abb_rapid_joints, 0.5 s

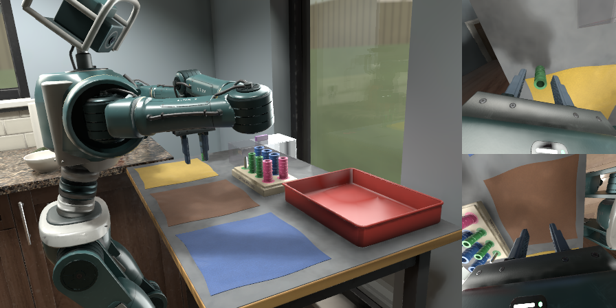R joints 91 38 -79 138 -81 97 11, 275 -110 129, 1 0 -100, -100 1 -1, 42. L joints 84 61 -88 111 86 -88 25, 426 273 50, 1 0 -100, -43 -90 -1, 51. Torso joints 415. Base. Camera -12 -1052 406, 37 89 -27, 91 -40 -6
T_ROB_R: MoveAbsJ [91.4,38.4,-78.8,137.7,-81.0,97.4,10.8], vmax, fine, tool0;
T_ROB_R: g_MoveTo 42.3;
T_ROB_L: MoveAbsJ [84.1,61.1,-87.9,111.5,85.5,-87.7,25.0], vmax, fine, tool0;
T_ROB_L: g_MoveTo 50.9;
Set_torso [415.4];
Set_base [0.0,0.0,0.0];

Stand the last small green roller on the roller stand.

T_ROB_R: MoveAbsJ [91.4,38.4,-78.7,137.7,-80.8,97.5,10.7], vmax, fine, tool0;
T_ROB_L: MoveAbsJ [84.0,61.0,-87.9,111.8,85.5,-87.8,25.5], vmax, fine, tool0;
T_ROB_L: g_MoveTo 47.9;
Set_base [-0.1,0.0,0.0];
